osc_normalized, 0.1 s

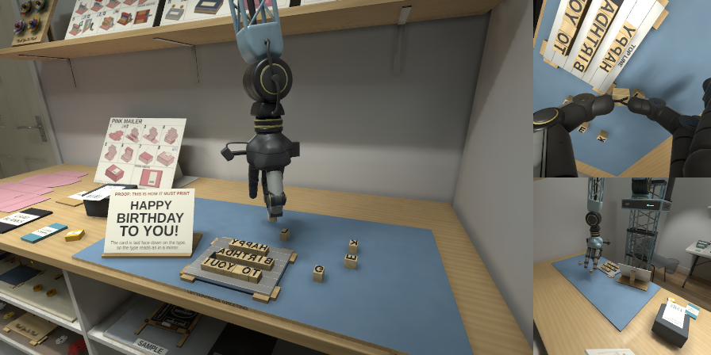R 565 -42 109, -4 -2 -100, 92 38 -5, 16, tips 0 -22 158, 30 113 166, 0 17 160, -30 114 166. Camera 16 -167 374, 92 22 -31, 23 -97 -3

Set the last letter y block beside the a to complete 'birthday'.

[-0.083, 0.154, -0.014, -0.005, 0.020, -0.179, 0.98, 0.000, 0.000, 0.000, 0.000, 0.000, 0.000, 0.000, 0.000, 0.000, 0.000, 0.000, 0.000]
